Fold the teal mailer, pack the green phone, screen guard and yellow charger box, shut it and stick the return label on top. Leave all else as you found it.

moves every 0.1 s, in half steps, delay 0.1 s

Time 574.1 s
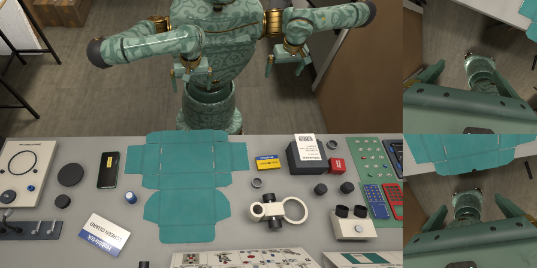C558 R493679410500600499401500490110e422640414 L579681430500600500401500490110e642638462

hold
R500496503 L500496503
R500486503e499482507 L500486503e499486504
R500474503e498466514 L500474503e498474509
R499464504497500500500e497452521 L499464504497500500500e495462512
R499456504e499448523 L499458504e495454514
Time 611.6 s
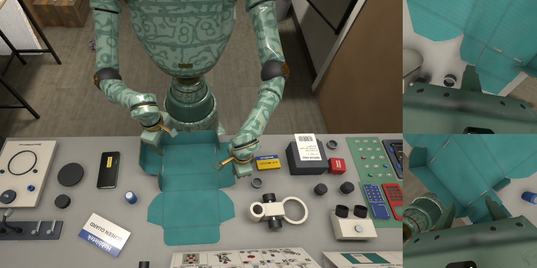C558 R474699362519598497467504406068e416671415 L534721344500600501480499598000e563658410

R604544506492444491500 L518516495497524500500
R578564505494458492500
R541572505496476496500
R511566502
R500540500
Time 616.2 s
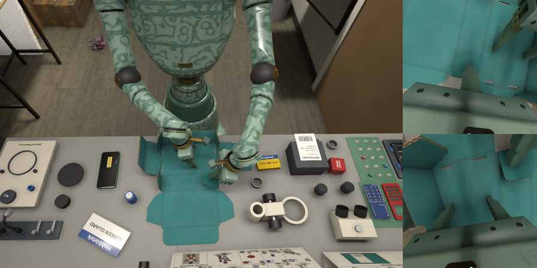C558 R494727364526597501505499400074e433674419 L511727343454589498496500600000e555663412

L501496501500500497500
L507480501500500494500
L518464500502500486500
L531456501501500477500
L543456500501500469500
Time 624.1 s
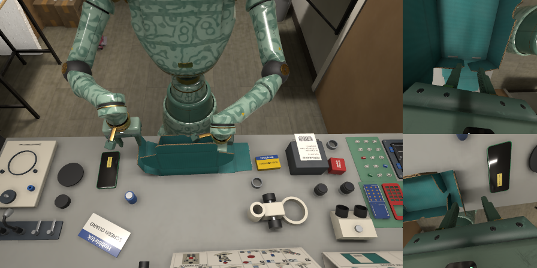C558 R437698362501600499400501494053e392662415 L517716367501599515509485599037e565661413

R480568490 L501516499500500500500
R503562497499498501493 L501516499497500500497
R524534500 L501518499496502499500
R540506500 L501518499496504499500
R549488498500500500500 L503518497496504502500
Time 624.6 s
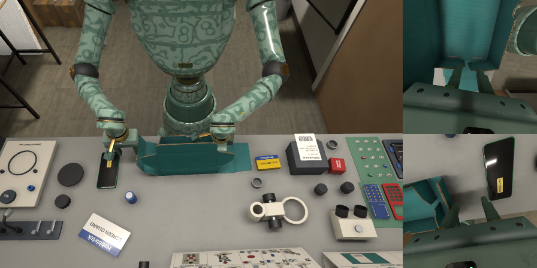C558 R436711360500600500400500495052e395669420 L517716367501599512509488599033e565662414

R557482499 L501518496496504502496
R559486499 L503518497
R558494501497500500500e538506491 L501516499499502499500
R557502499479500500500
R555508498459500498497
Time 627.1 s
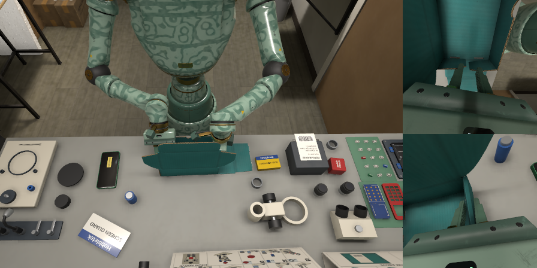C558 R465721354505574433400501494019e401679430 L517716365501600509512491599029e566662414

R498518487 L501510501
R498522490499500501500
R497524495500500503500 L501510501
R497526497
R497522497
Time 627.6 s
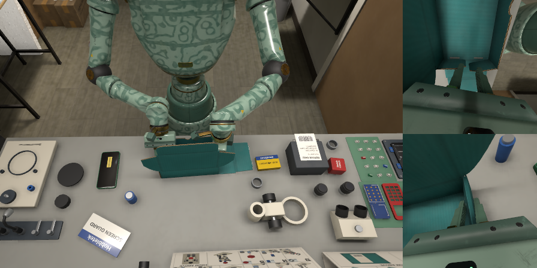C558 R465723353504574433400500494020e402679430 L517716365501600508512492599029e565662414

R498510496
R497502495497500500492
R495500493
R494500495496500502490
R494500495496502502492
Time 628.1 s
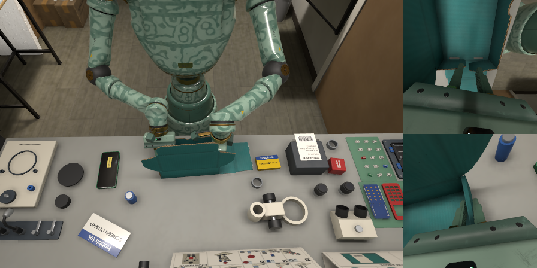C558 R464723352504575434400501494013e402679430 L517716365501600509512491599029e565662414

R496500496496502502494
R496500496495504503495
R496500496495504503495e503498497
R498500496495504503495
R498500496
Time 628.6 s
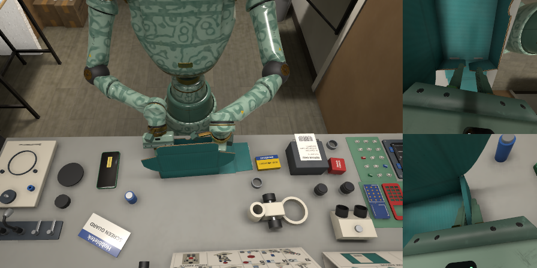C558 R464723353506575434400501493008e400678430 L517716365501600509512491599029e565662414

hold
hold
R498500496496506502500
L504500501500498500500
L514462502500496500500
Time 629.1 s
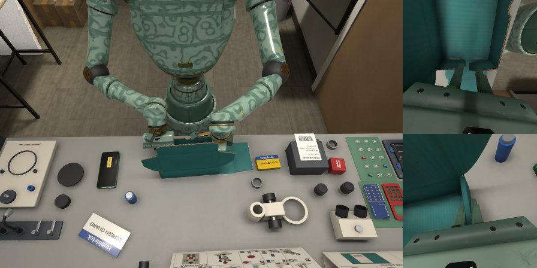C558 R464723353505575434400501492008e400678429 L517716365501600509512491599029e565662414

L521430503500486500495
L524442503499462499500
R496502499 L524476500500438497493
R484502500499500504500 L527494500500426497500
R474502499498500506500 L530498500498424496495e529496512
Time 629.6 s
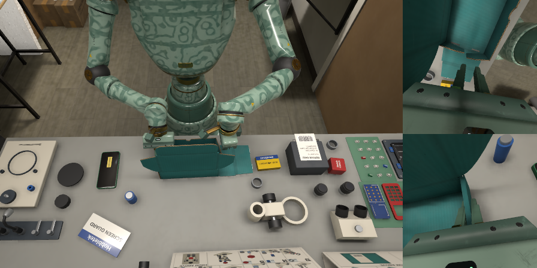C558 R463723352504575434400500495008e401678429 L523706366500600508479493597020e573657413

R480500498 L533498502497426497500e529500515
L534502504499426499495
R497502500 L538504502499426499500
L537504501498426496500
L534504501498426496500
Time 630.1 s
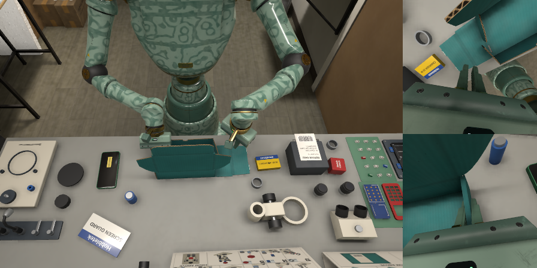C558 R460723352503575434400500495008e399678430 L532706366498600504421496561009e581655417

L533506502499426499491
L533510502499426499500
L534520501497432497500e518506519
L547546501499454499500e516520530
L557568502500478500500
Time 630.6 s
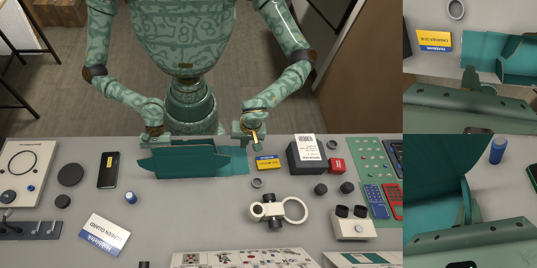C558 R460723352503575434400500495008e399678430 L541710366500600500400500502000e588654421

L551572502500492500500
L537560501
L518534500
hold
hold
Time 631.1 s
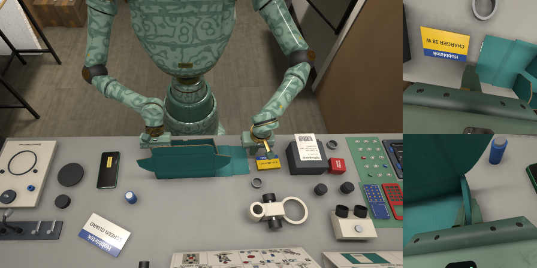C558 R460723352503575434400500495008e399678430 L551724367500600501400500495000e590660428

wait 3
L499498501
hold
hold
L500502500
L501516501
L501530501500502500500
L499530501
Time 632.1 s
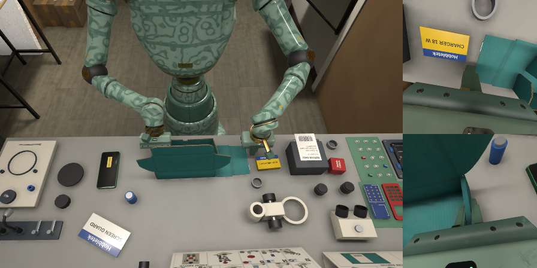C558 R460723352503575434400500495008e399678430 L551725367500600500400500496000e589660428

L496520499
L493510499
L492506501
L489504501
L486506501
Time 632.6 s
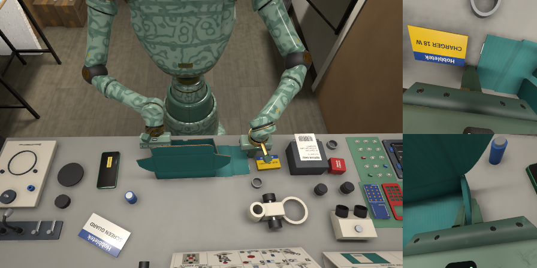C558 R460723352503575433400500495008e399678430 L551730367500600500400500497000e587662428

L486504501
L486502501
L486496501
L486490501499500504500
L486480501498500511500
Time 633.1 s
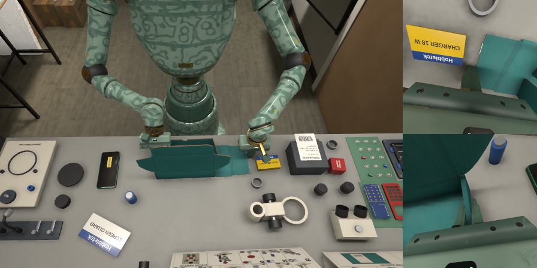C558 R460723352503575434400499494008e398678430 L550730367501600501400501497000e587662427

L484472500498500520500
L480470501499500526500
L476468500499500528500
L467466501501500533500
L462468501501500533500
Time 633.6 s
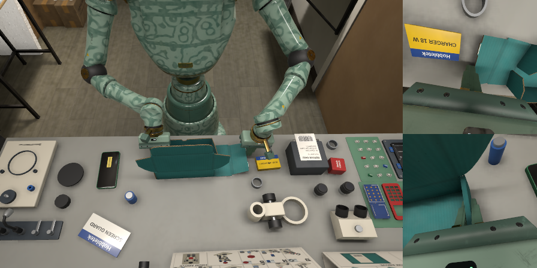C558 R459723352503575434400499494008e398677430 L547724367486599499401486496000e591661430

L459474501499500523500
L459482501499502513500
L457496494500502521500
L460512488501500533500
L471530485500500524500
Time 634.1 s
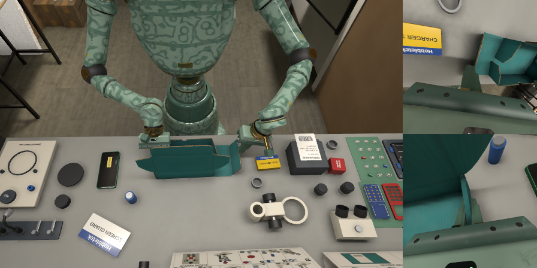C558 R459723352503575434400499495008e398677430 L538717366467594499406467497000e591660430

L482544481499500507500
L492540488499500480500
L499540499500498457500
L500536500501498448500
L497530500502500449500
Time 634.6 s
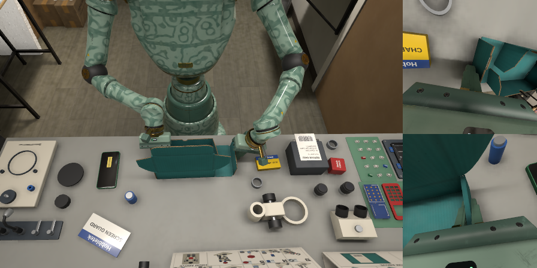C558 R460723352503575434400499495008e399678430 L535726363471596499404471497000e584664427

L493516499502500462500
L489506501500500476500
L489498501
L493490502
L493482502
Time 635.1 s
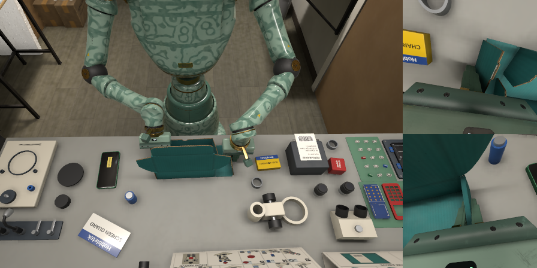C558 R460723352503575434400500495008e398678430 L534730363500600500400500496000e576663421

L492476501500500500510
L489470501500500500506
L483464501500502503504
L480458501
L477460501
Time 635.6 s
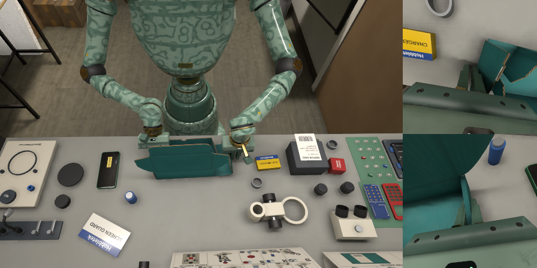C558 R459723351505574433400502494008e397677430 L534724363502600500400502496008e578661420

L477470501
hold
hold
hold
hold
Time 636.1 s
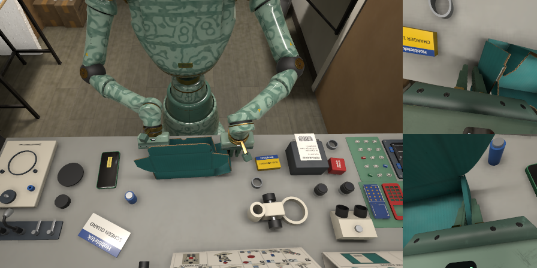C558 R459723352505574433400501494008e397677430 L532720363502600501400502496011e578660418

hold
L497498500499500501500
hold
hold
L489490501499500501512
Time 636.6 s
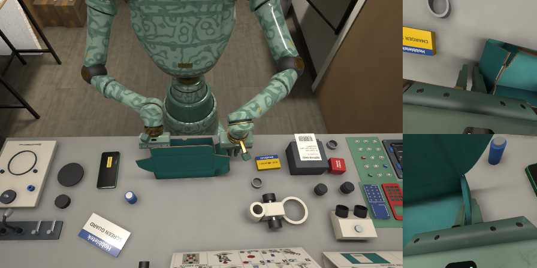C558 R460723352503575434400499494008e398678430 L531719363501600500400501496012e578660418

L480480501500500500524
L472480502
L467492501501502501512
L474496499
L483498501499500501505
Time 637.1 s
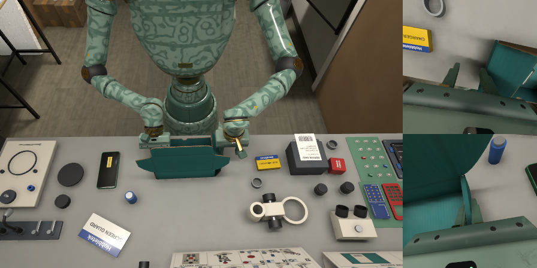C558 R460723352503575434400500494008e398678430 L527715363500600500400500497047e576658416

L501490501492500501500
L514478502484500500500
L509460502479500500500
L493452502473500500500
L469464499469500499500
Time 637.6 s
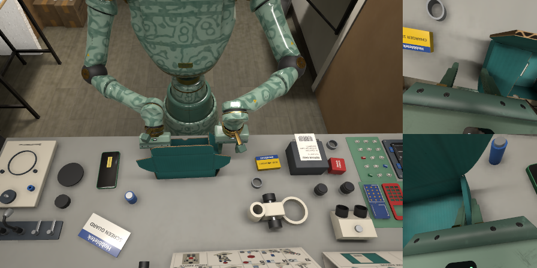C558 R460723352503575433400500494008e398678430 L526711363500599490400500497052e579658418

L453484499469500499500
L453504499466498499500
L460518500463498499500
L472526499463500499500
L479530497463500499495
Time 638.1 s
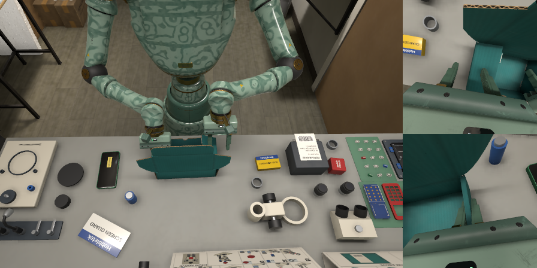C558 R460723352503575433400500494008e398678430 L517708362502592460400500496052e578663421

L487532494466500499500
L493530493472500499492
L497528492479500500500
L497530492484502500494
L498530487
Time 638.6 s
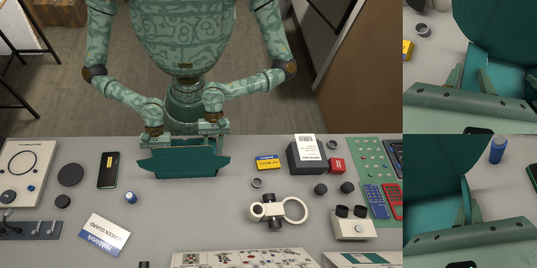C558 R460723352503575434400500495008e399678430 L512715361502577436400500496039e576669427

R499500499 L502534483499500499493
L507532477
L507526477501500499495
L507526480
L509532481501498499496
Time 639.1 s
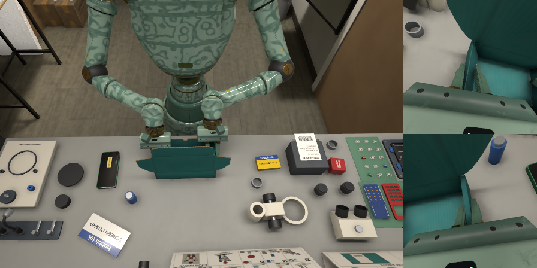C558 R460723352502575434400499496008e399678430 L512721356502574433400499497023e574670427

L509532487500498497497
L507530493
L505526497
L507526495
L507512495499500499497
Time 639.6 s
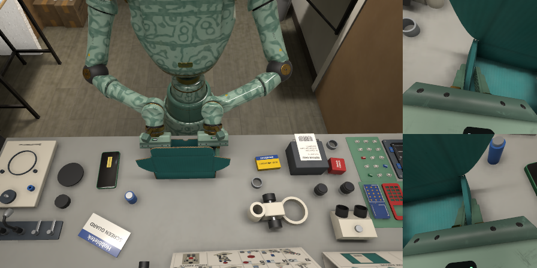C558 R460723352502575434400499496008e399678430 L512725354502575434400500497021e573671426

L507502495497500500490
L508498494
L504498496496500502494
L505498497497500500494
L505500497497500500495
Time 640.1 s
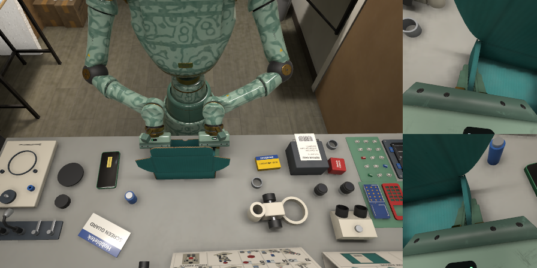C558 R460723351502574433400499496008e399678430 L513725354502575434400500497009e573671427

hold
hold
hold
R500512503500498500509 L503510500499498501509e501498499
R499520501 L500518503
R499526501 L500524503
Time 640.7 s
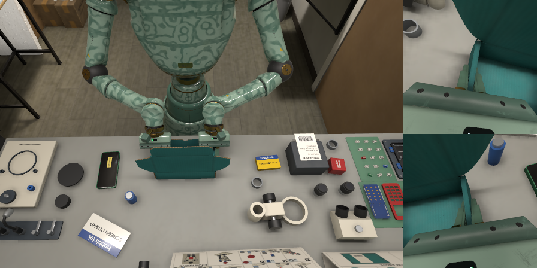C558 R460723351502574433400499496009e399678430 L513725354503575434400501497009e573670426

R500528503499500499500 L500528503
R500528503499498499509 L500528503499500501509
L500526503
hold
R500522500
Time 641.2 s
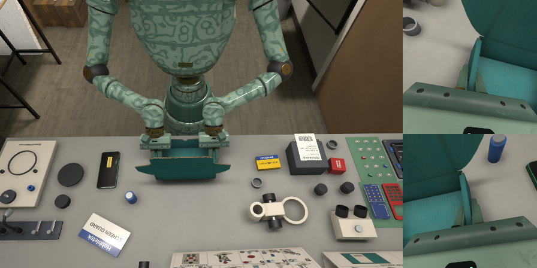C558 R460724352502575434400500497010e400678430 L513726354503576435400500496010e573670426

hold
R500522500494498500510 L501524501494500500510
R500522500494498500505 L501524501494500500505
R499522499494498500500 L501524501
hold
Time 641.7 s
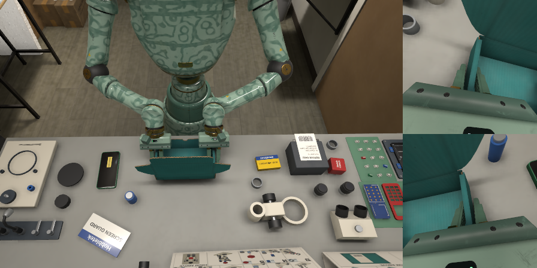C558 R460725352502576435400500496015e400678430 L513727354502576436400499496015e573670426

R497522500
hold
hold
hold
hold
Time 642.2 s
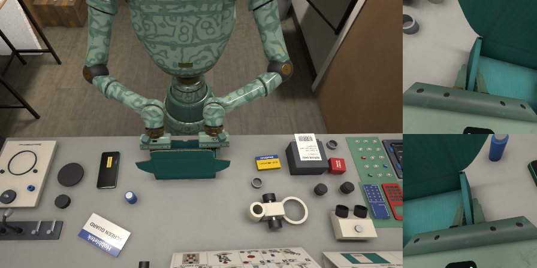C558 R460725352503576435400500496015e400678430 L513727354501577436400499497015e573670426

hold
R499514499492500501511 L503516500491500498511
R497506500 L504508501
R497492500 L503496503
R499474507 L503478508
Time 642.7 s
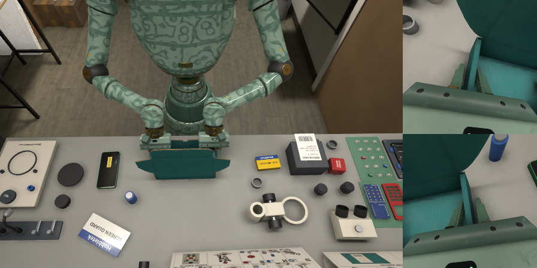C558 R460725352503576435400500496026e399678430 L513726355501577436400499497026e573670426

R500434527e482498511 L503440527e519496509
R496402547e475496516 L504404541e525490508
R471400560500502500500e463496526 L501388541e520488502
R443416564504506498511e450494536 L502388528e508488494
R415446569514514496500e441490546 L501404514500500497500e499490486
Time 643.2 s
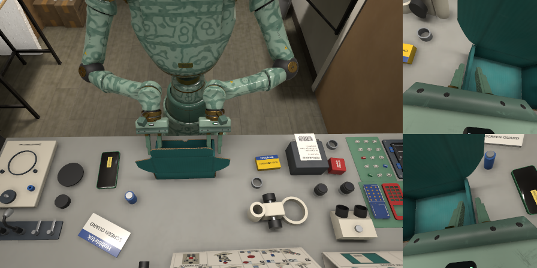C558 R457707361503574433400500496026e394678434 L513709362501574433400499497026e578669428

R398470573522522493510e437486554 L500428503e495490485
R390486576526526491500e431478560 L501460499
R389492578526528491510e424466561 L500486500
R389494581528528493500e416448559
R389494581528528493509 L500500500
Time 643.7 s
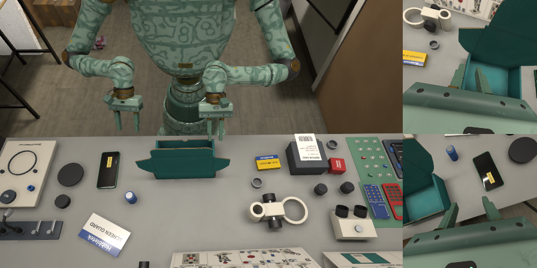C558 R431699380497585447401506515056e375672448 L513693363502574433400500497026e578667425

R389492581529528491500
R393492579528528493509
R416492562522522493500
R440494543515516495500
R453496536514512496500
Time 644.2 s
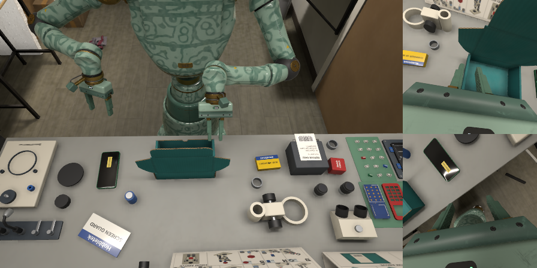C558 R404697399494595469408507539074e352646463 L513693363502574433400500497026e578667425

R457496534514510496500e477422520
R454496537512512495510e498484554
R435494549517516493500e520546598
R413492565522522493509e531554613
R400492574525524493500
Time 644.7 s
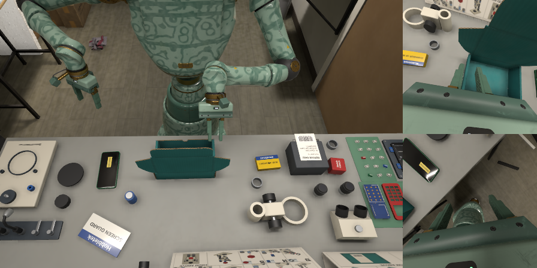C558 R390696409496598482414506550084e349636476 L513693363502574433400500497026e578667425

R398490576524524494500
R411490565520518496500
R432492550511510499500e527520545
R462496528e523528525
R485500511
